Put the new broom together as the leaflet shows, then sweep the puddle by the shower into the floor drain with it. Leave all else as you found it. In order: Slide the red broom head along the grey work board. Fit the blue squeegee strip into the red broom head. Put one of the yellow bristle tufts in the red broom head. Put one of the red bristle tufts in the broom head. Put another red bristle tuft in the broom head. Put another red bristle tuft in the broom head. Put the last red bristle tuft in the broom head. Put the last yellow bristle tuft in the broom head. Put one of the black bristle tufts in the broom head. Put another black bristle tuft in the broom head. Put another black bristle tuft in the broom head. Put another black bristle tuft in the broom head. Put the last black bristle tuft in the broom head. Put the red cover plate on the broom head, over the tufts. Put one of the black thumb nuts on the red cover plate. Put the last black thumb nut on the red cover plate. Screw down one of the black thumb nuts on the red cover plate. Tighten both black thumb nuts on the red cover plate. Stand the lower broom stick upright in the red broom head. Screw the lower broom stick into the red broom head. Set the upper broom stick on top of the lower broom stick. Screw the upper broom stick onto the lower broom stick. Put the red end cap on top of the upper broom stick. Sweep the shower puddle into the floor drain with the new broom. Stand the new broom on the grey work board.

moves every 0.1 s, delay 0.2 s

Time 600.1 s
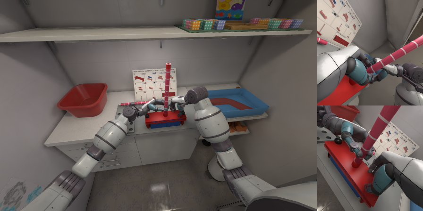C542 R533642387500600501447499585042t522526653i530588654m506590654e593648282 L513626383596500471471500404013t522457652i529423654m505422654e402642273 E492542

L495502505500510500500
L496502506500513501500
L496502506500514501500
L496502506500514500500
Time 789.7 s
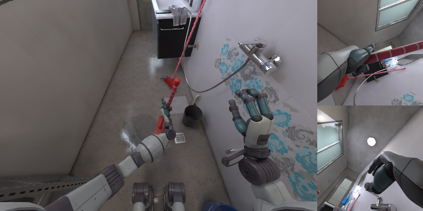C558 R572581304487500599495400500037t522530653i529586654m506587654e605617141 L526675367561473575578501437000t584382598i531456579m508453568e441653239 E500558

L449498523498495502500
L447497523498495502500
L448497522499496502500
L446497521499496503500
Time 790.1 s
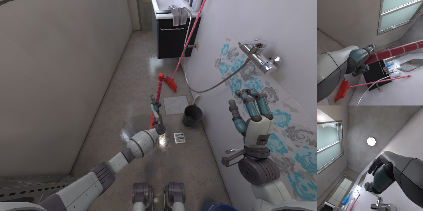C558 R572581304487500599495400500037t522530653i529586654m506587654e605617141 L503674378556473578582500442000t584382598i531456579m508453568e428651241 E500558

L446497519498495503500
L445498517498495502500
L444498514498496502500
L443498512498497502500e471492501
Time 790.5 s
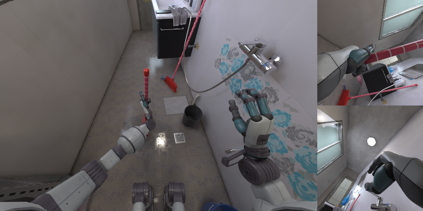C558 R572581304487500599495400500037t522530653i529586654m506587654e605617141 L483673385552473581584501446000t584382598i531456579m508453568e421649243 E500558

L443498510498497502500e470491501
L443499508498496502500e471491500
L443499505
L442498504498497503500
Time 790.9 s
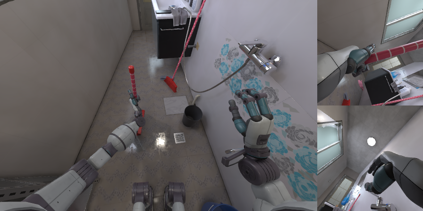C558 R572581304487500599495400500037t522530653i529586654m506587654e605617141 L460673390549473583586500450000t584382598i531456579m508453568e410646243 E500558

L442498503498497503500
L443499503498497502500
L442499503498497502500e474489500
L442499503498497502500e474487501
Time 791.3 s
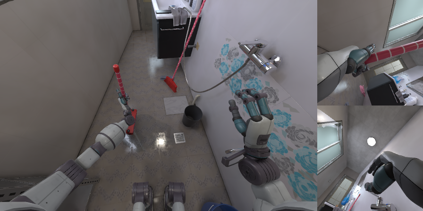C558 R572581304487500599495400500037t522530653i529586654m506587654e605617141 L437673392545473585588501453000t584382598i531456579m508453568e400642242 E500558

L442499503498497502500e476488502
L443498503498497502500e477488502
L445498503498497502500e478487502
L453497502
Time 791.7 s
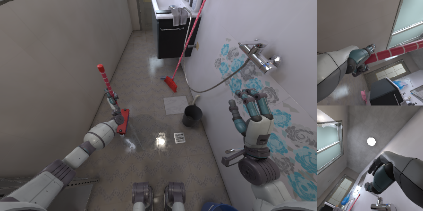C558 R572581304487500599495400500037t522530653i529586654m506587654e605617141 L411673394542473587590501457000t584382598i531456579m508453568e388635243 E500558

L465498502498498502500
L481499501
hold
hold
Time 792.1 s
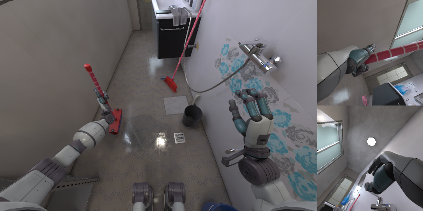C558 R573581304487500599495400500037t522530653i529586654m506587654e605617141 L394673394540473587591501458000t584382598i531456579m508453568e383632244 E500558

hold
L500499500498499502500
L500499500497499503500
L500498500 B498499500
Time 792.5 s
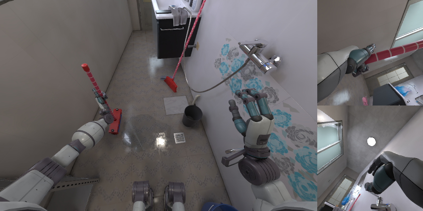C558 R572581304487500599495400500037t522530653i529586654m506587654e605617141 L392673395539473588591501459000t584382598i531456579m508453568e383632244 E500558

L500498500498500503500 B491497500
B478492500
B463487500
B451483500
